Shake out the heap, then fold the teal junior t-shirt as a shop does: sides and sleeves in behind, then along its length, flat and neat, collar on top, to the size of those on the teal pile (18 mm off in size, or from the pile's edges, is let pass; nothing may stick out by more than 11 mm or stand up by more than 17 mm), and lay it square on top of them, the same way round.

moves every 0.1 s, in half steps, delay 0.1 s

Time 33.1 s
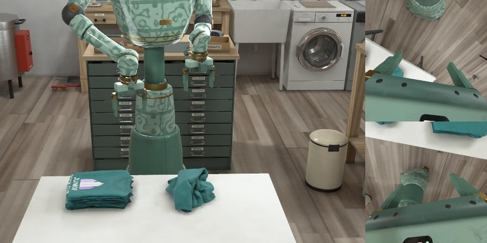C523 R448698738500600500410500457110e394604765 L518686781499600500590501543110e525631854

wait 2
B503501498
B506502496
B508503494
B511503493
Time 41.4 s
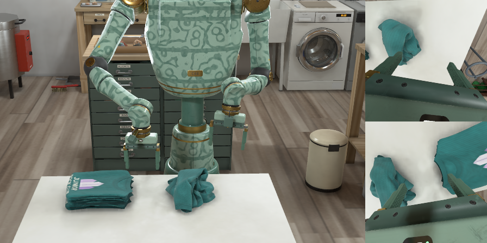C523 R465727675501600492400502508100e419647729 L543713692490598484597506478110e582667765

R549494480492512498500 L536490497483524508500
R551494480492512498496 L536490495483524508500
R550494482492512498500 L538490495484524506500
R550494482494512498500 L538490497484522506500
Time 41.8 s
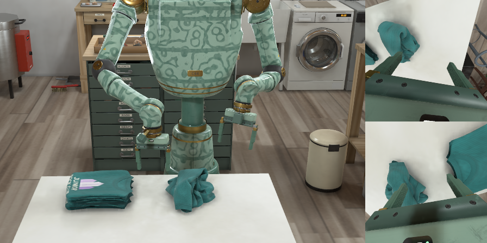C523 R475726671502599487401504517096e426649727 L551710691481595475591507460110e595664768

R548494481494510498500 L535488499484522506500
R548496481492510498496 L533488498485524509500
R546496481492510498500 L534490496486524507500
R546494483492510498500 L534490496484522506500
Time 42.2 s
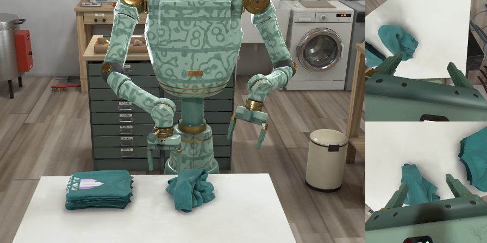C523 R486725667502598482403506524092e435650725 L558708691472591468583506444110e607660772

R541494484494510498500 L532490498486520507500
R539494485494510498496 L529490499488518507500
R537496485494508498500 L525492498488518505500
R534496488494508498500 L523492500489516503500
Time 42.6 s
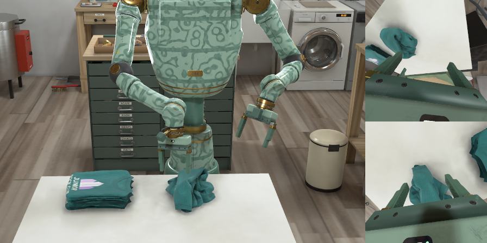C523 R495724663501597478405508531088e443651723 L565706690463586464573503432110e617654775

R530496489494508498500 L521492499491514504500
R525496490496506499500 L518494501493512504500
L510498501495508503500
R504498499
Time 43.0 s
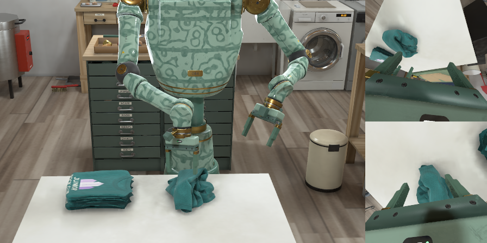C523 R501723660501597475407510536088e449650722 L569705690457582463566500425110e623650776

L500498500
hold
hold
hold
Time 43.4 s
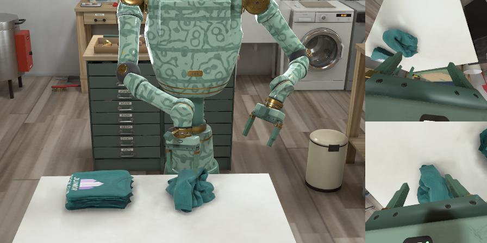C523 R501723660501597475407510535088e450650721 L569705690457582463566500425110e623650776

Re493504494 Le501506502
Re491510494 Le504512501
R498498499e491516496 Le506514500
Re490520497 Le509514498
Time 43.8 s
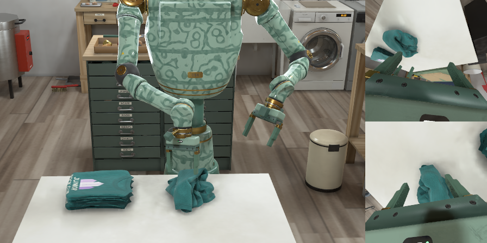C523 R501723660501597475407510535088e449651721 L569705690457582462566500425110e623651776

Re490524497 Le511516497
Re488530497 L498498499e514520495
R500498500e489532495 L498496499e514522495
Re487534495 Le516524494
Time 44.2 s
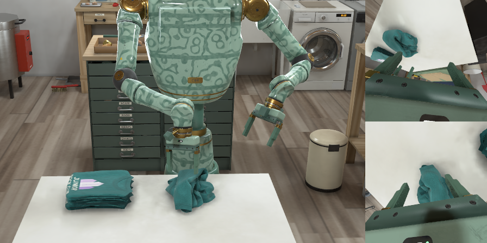C523 R501723661501597475407510535088e446658720 L569705690457582462566500425110e626656775

Re489536493 Le517526492
Re489538493 Le517526492
Re492538492 Le517526490
Re492538492 Le517526490
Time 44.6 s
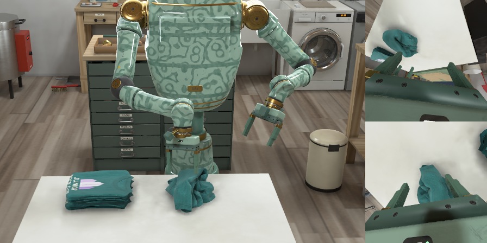C523 R501723660501597474407510536088e444664719 L569705690457582462566500425110e629660774

Re492538490 Le518524488
Re494538490 Le518524488
Re494538490 Le516524486
Re495538488 Le516524486
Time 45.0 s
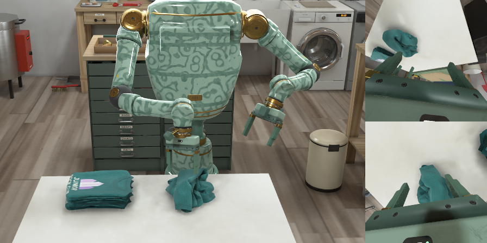C523 R501723661501597474407510536088e443672717 L569705690457582462566500425110e632665772

Re497538487 Le517522484
Re497538487 L498500499e517522484
R500500500e497536487 Le515520483
Re499530487 Le514518487
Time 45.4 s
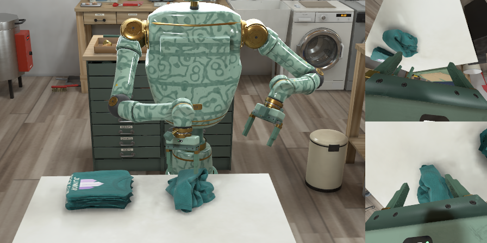C523 R501723660501597474407510536088e442682714 L569705690457582462566500425110e637671768

Re499524489 Le511514488
R500502500e500520492 L500500500e509510490
Re500516492 Le506508491
hold
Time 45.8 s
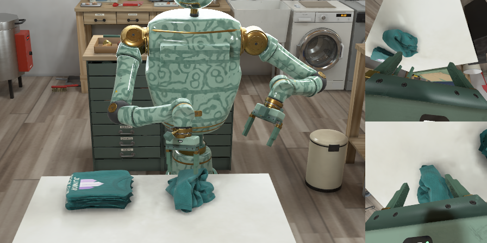C523 R501723660501597474407510536088e442687712 L569705690457582462566500425110e639673765

Re499510496 Le503506497
hold
R499502502
hold
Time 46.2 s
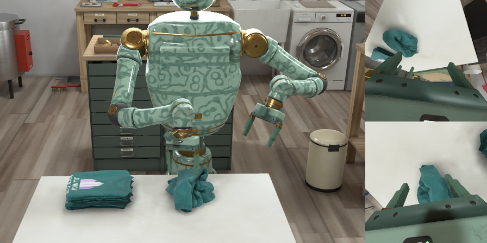C523 R501723660501597475407510536088e442688711 L569705690457582462566500425110e639674765

hold
hold
R498524491501500504500
R498546483501500511505
R497554481501500513500
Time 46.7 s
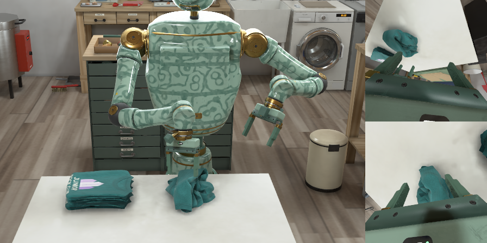C523 R500727659498597475407508536088e442688711 L569705690457582462566500425110e639674765

R498550483499502510503
R498546485500502508500
R499544489
R498540491499500502500 L500500500
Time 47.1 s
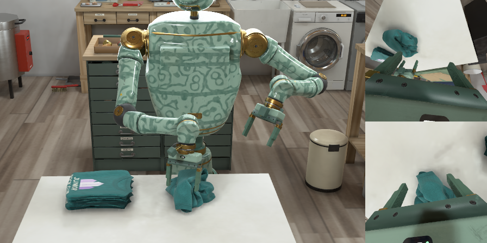C523 R500737655491597476407501537096e447689711 L569705690457582462566500425110e639674765

R499540496
R501538498
R501536498
R501534496
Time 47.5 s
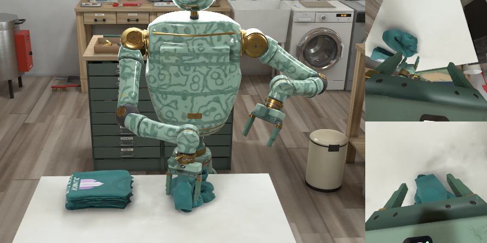C523 R500746654490597476407500537096e449689712 L569705690457582462566500425110e639674765

R501532496
R501530498
R498528499
R498526499
